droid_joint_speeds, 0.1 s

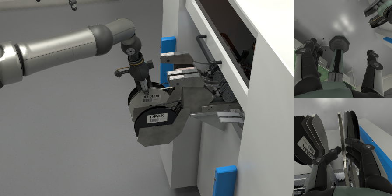R joints 89 27 -117 55 -58 2 77, 722 -328 887, 24 -11 -96, 69 71 9, 8, tips 0 -13 145, 23 13 147, 0 12 147, -23 13 147. L joints 138 -14 -128 61 -73 64 -113, 557 -62 1270, 0 0 -100, 0 -100 0, 126, tips 0 76 145, 23 -74 147, 0 -74 147, -23 -74 147. Torso joints 795. Camera -589 -1221 2053, 66 45 -61, 56 -83 0

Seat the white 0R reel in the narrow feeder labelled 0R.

[0.11, 0.09, 0.05, 0.24, -0.11, -0.08, 0.08, 0.89, 0.000, 0.000, 0.000, 0.000, 0.013, -0.009, 0.000, 0.013, -0.010, 0.000, 0.013, -0.009, 0.00, 0.01, 0.02, 0.02, 0.00, -0.01, 0.01, 0.00, 0.000, 0.000, 0.000, 0.000, 0.000, 0.000, 0.000, 0.000, 0.000, 0.000, 0.000, 0.000, 0.000]
